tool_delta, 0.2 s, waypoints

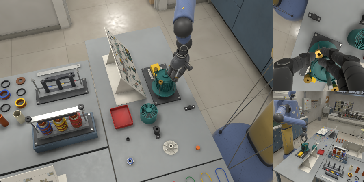R 226 1160 877, -1 100 -1, -83 -1 -56, 8, tips 0 -18 176, 15 14 178, -15 10 178. Base. Camera 1357, 0 83 56, 100 0 0

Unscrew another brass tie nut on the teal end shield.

R500500502500501452492t500505499i500494498m500497499 B500500500
